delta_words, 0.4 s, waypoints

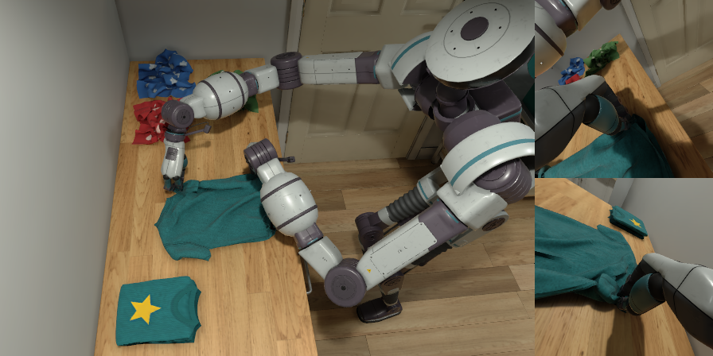R -240 1195 883, 0 100 0, -23 0 -97, 0, tips 21 45 154, 29 64 155, 5 61 153. L 30 1198 959, 0 100 0, 20 0 -98, 0, tips 21 -49 154, 30 -63 155, 6 -60 154. Base. Camera 2019, 4 79 61, 100 -5 0

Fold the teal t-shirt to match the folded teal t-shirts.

R left 1 up 1 away 3 ccw 1 open 1t505538483i499474488m502490495 L left 1 up 1 tipaway 0 open 1t505462482i498525488m501511494 B500500500
